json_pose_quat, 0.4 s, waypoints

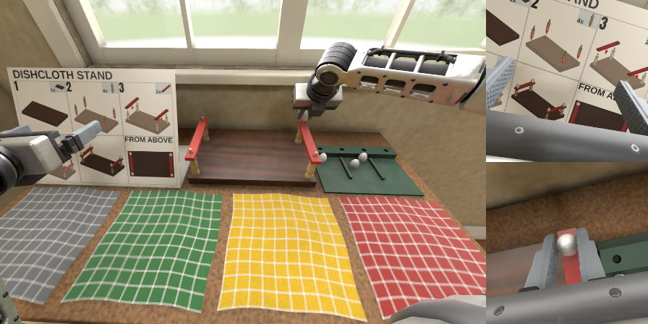R 558 -366 128, 54 -21 -82, -35 -94 1, 21. L 507 202 217, 96 -17 -21, -18 -98 0, 110. Base. Head -18 42. Camera 119 -26 407, 71 -23 -67, -31 -95 0
{"right": {"position": [0.558, -0.366, 0.128], "rotation": [0.057, 0.938, -0.170, 0.296], "gripper": 0.021}, "left": {"position": [0.507, 0.202, 0.217], "rotation": [0.055, 0.774, -0.070, 0.627], "gripper": 0.110}, "base": [0.000, 0.000, 0.000], "head": [-0.315, 0.734]}

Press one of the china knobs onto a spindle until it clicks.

{"right": {"position": [0.558, -0.366, 0.121], "gripper": 0.000}}
